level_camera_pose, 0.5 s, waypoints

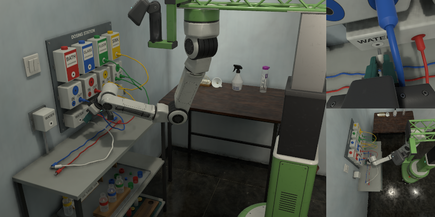R -402 726 1529, -61 74 26, 39 0 92, 14. Base. Camera 842, -1 40 91, 100 2 0
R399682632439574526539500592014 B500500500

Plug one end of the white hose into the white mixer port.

R396682633439574526539500592000
